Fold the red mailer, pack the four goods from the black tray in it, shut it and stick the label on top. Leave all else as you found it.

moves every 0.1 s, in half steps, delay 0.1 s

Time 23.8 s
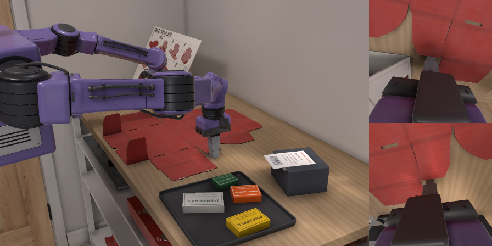C523 R518648534500600499589500546000e492570458 L470649627500600501411500454000e397567596

R486462522
R483458529
R478458539
R466466560
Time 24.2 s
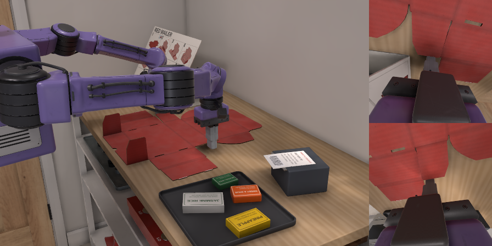C523 R516640537501600499589500546000e492568459 L470649627499600501411500454000e397567596

R459482578
R455498585e452510582 L505502496497500499500
R457510584e441522588
R461524572
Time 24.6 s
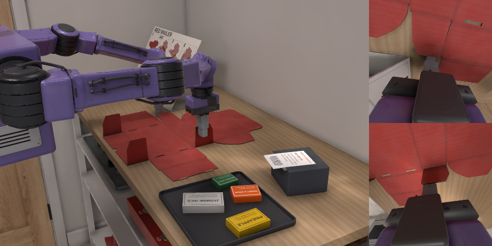C523 R510637550500600499589500546000e487566470 L470649626500600500411500454000e397567596

R469542557
R481548538
R489546523
R495536510 L506500492
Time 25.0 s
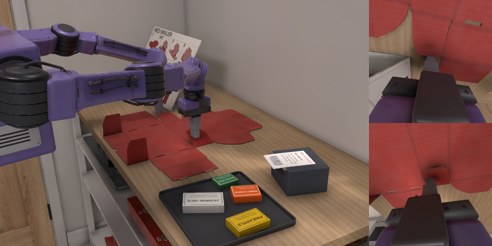C523 R504644560500600499589501546000e475571483 L470649626500600500411500454000e397567596

R499524504 L508498487
L509490484
L511480482
L514470480e491490505
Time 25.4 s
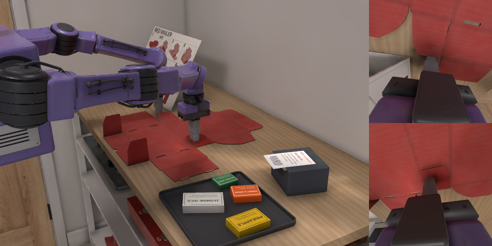C523 R504646561500600500589500546000e471574486 L471648625500600501411501453000e397566596

R499514503 L517466475e495484504
L521462468e499484503
L526462457
L536472439
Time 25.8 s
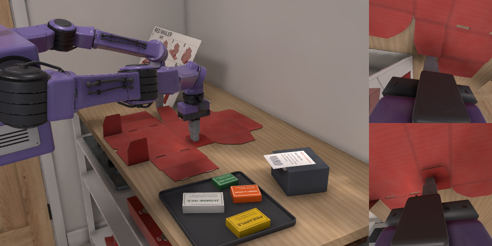C523 R504646561501600500589500546000e471574486 L472640622500600501412501453000e396563597

L544482426
L549498415
L546510419
L540528431
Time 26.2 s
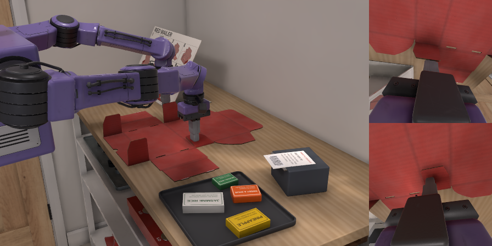C523 R504646561500600500589500546000e471574486 L480637608500600500411501454000e399560595

L532542445
L522550465
L514548480e513530487
L508538493
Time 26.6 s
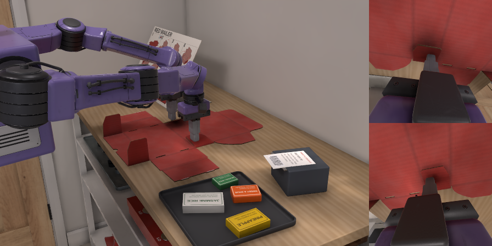C523 R504646561500600500589500546000e471574486 L484644598500600500411500454000e405562590

L504526499
L503514503
hold
hold
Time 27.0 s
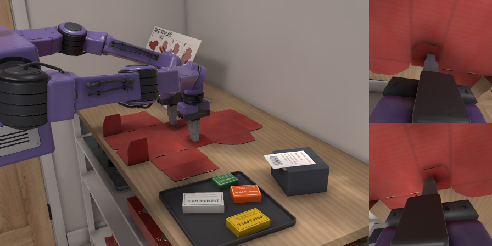C523 R504646561500600500589500546000e471574486 L485647598501600500411501454000e406565589

R506480492 L496480514
R513444476 L488444527
R526404451e583440423 L475402551
R528388427e583438404 L458388561
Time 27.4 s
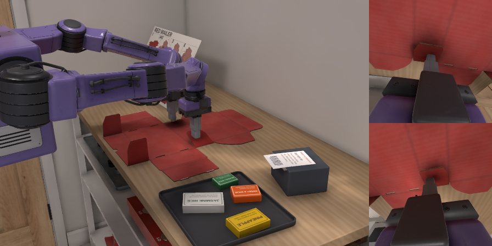C523 R505641559500600500589500546000e476571483 L484641601500600500411500454000e404563591

R528404397 L433404576
R525436375 L412440587
R522476359e564470353 L396480597e406488547
R511504354e548488350 L388508593e400502543
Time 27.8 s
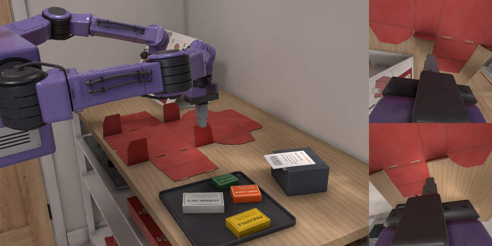C523 R510626541501600501589499546000e491561462 L471626615501600500411501454000e393554598

R496530353e532502354 L379532579e395518538
R482546356e518512363 L378548563
R472560368e507516379 L382562549
R469566386e496524396 L395568538
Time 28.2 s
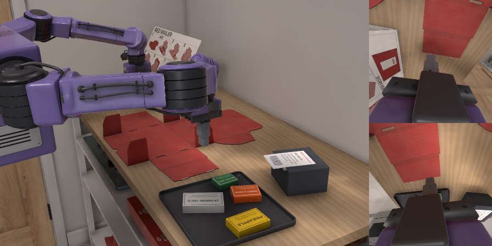C523 R509631515500600501589499546000e498560436 L450632629501600500411501454000e374556606

R478572423 L428572525
R489566462 L463566510
R496546489 L490546501
R499522498
